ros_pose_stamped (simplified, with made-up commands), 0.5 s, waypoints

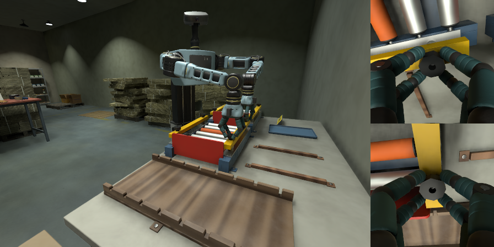R 596 -240 126, 0 0 -100, 94 33 0, 17, tips 19 -16 131, 19 17 131, -19 15 131, -19 -18 131. L 467 49 124, 1 0 -100, -19 98 0, 18, tips 18 17 131, 19 -17 131, -19 -16 131, -19 17 131. Base. Camera 1033 -791 379, -78 55 -28, 58 81 -3
right_pose: {position: {x: 0.5959, y: -0.2399, z: 0.1256}, orientation: {x: 0.580, y: 0.815, z: -0.003, w: 0.000}}
right_gripper: {position: 0.0171}
right_thumb: {thumb_x: 0.0186, thumb_y: -0.0158, thumb_z: 0.1311}
right_index: {index_x: 0.0186, index_y: 0.0174, index_z: 0.1311}
right_middle: {middle_x: -0.0186, middle_y: 0.0154, middle_z: 0.1314}
right_ring: {ring_x: -0.0186, ring_y: -0.0175, ring_z: 0.1308}
left_pose: {position: {x: 0.4671, y: 0.0492, z: 0.1243}, orientation: {x: -0.098, y: 0.995, z: 0.001, w: 0.003}}
left_gripper: {position: 0.0178}
left_thumb: {thumb_x: 0.0184, thumb_y: 0.0170, thumb_z: 0.1312}
left_index: {index_x: 0.0186, index_y: -0.0170, index_z: 0.1311}
left_middle: {middle_x: -0.0186, middle_y: -0.0162, middle_z: 0.1312}
left_ring: {ring_x: -0.0186, ring_y: 0.0171, ring_z: 0.1310}
base: {forward: 0.0000, left: 0.0000, turn_left: 0.000}

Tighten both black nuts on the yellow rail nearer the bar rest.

right_pose: {position: {x: 0.5962, y: -0.2404, z: 0.1243}, orientation: {x: 0.688, y: 0.726, z: -0.003, w: -0.002}}
right_gripper: {position: 0.0000}
right_thumb: {thumb_x: 0.0186, thumb_y: -0.0007, thumb_z: 0.1248}
right_index: {index_x: 0.0186, index_y: -0.0064, index_z: 0.1208}
right_middle: {middle_x: -0.0186, middle_y: -0.0084, middle_z: 0.1200}
right_ring: {ring_x: -0.0186, ring_y: 0.0060, ring_z: 0.1204}
left_pose: {position: {x: 0.4670, y: 0.0492, z: 0.1233}, orientation: {x: 0.046, y: 0.999, z: 0.001, w: 0.002}}
left_gripper: {position: 0.0000}
left_thumb: {thumb_x: 0.0185, thumb_y: 0.0089, thumb_z: 0.1267}
left_index: {index_x: 0.0186, index_y: -0.0030, index_z: 0.1252}
left_middle: {middle_x: -0.0186, middle_y: -0.0020, middle_z: 0.1248}
left_ring: {ring_x: -0.0186, ring_y: 0.0033, ring_z: 0.1248}
base: {forward: 0.0001, left: 0.0000, turn_left: 0.000}
